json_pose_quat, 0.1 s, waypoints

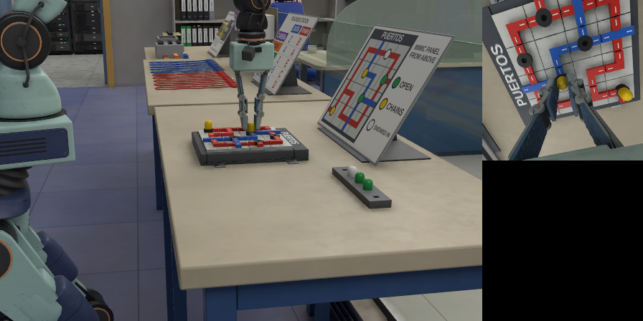R 530 23 917, -1 1 -100, -97 26 1, 16. Base. Camera -74 -1249 1217, 40 88 -27, 91 -42 0
{"arm": {"position": [0.530, 0.023, 0.917], "rotation": [0.000, -0.608, 0.794, 0.005], "gripper": 0.016}, "base": [0.000, 0.000, 0.000]}

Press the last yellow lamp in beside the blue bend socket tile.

{"arm": {"position": [0.530, 0.023, 0.914], "rotation": [-0.001, -0.608, 0.794, 0.001], "gripper": 0.009}}
